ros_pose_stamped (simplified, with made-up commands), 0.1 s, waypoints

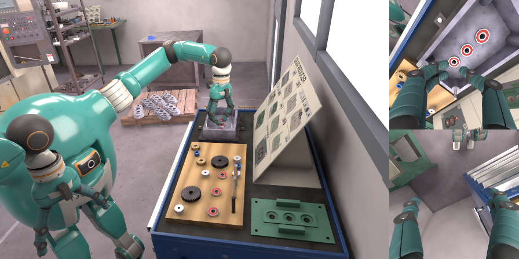R 367 -149 1074, 0 0 -100, 0 100 0, 126, tips 0 -75 146, 12 74 147, -12 74 147. L 362 463 1030, -2 -5 -100, 38 92 -6, 20, tips 0 19 145, 12 -18 147, -12 -18 147. Base. Camera 842 -281 1534, -54 66 -52, 80 59 -8
right_pose: {position: {x: 0.3670, y: -0.1493, z: 1.0738}, orientation: {x: 0.000, y: 1.000, z: 0.000, w: 0.001}}
right_gripper: {position: 0.1261}
right_thumb: {thumb_x: 0.0000, thumb_y: -0.0749, thumb_z: 0.1456}
right_index: {index_x: 0.0115, index_y: 0.0737, index_z: 0.1467}
right_middle: {middle_x: -0.0115, middle_y: 0.0737, middle_z: 0.1467}
left_pose: {position: {x: 0.3622, y: 0.4632, z: 1.0295}, orientation: {x: -0.196, y: -0.980, z: 0.028, w: 0.004}}
left_gripper: {position: 0.0195}
left_thumb: {thumb_x: 0.0000, thumb_y: 0.0188, thumb_z: 0.1454}
left_index: {index_x: 0.0115, index_y: -0.0177, index_z: 0.1468}
left_middle: {middle_x: -0.0115, middle_y: -0.0179, middle_z: 0.1466}
base: {forward: 0.0000, left: 0.0000, turn_left: 0.000}

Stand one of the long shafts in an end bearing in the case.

right_pose: {position: {x: 0.3677, y: -0.1498, z: 1.0730}, orientation: {x: 0.000, y: 1.000, z: 0.000, w: 0.001}}
right_middle: {middle_x: -0.0115, middle_y: 0.0736, middle_z: 0.1468}
left_pose: {position: {x: 0.3679, y: 0.4555, z: 1.0434}, orientation: {x: -0.196, y: -0.980, z: 0.028, w: 0.003}}
left_thumb: {thumb_x: 0.0000, thumb_y: 0.0188, thumb_z: 0.1456}
left_index: {index_x: 0.0115, index_y: -0.0176, index_z: 0.1470}
left_middle: {middle_x: -0.0115, middle_y: -0.0180, middle_z: 0.1468}
base: {forward: -0.0003, left: -0.0001, turn_left: 0.000}
